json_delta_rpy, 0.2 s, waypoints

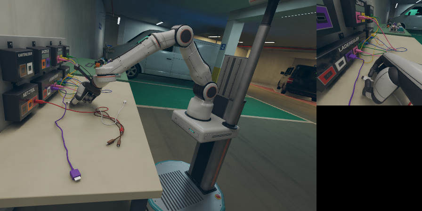R 771 -213 853, 53 -11 -84, -20 -98 0, 2, tips 27 50 155, 26 82 156, 9 65 88, -14 62 79, -32 60 71. Base. Camera 821 722 1210, -50 -81 -31, -86 47 18

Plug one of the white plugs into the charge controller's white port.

{"arm": {"position": {"x": -0.4, "y": 0.8, "z": -10.0}, "rotation": {"roll": 0.0, "pitch": 0.3, "yaw": -0.1}, "grip": 0.00, "thumb": {"thumb_x": 1.3, "thumb_y": 11.6, "thumb_z": -5.6}, "index": {"index_x": 1.8, "index_y": -10.1, "index_z": -4.9}, "middle": {"middle_x": 0.0, "middle_y": -0.1, "middle_z": -0.1}, "ring": {"ring_x": -0.3, "ring_y": 0.3, "ring_z": -0.7}, "little": {"little_x": 1.0, "little_y": 0.0, "little_z": 0.5}}, "base": {"forward": -0.1, "left": 0.0, "turn_left": 0.0}}
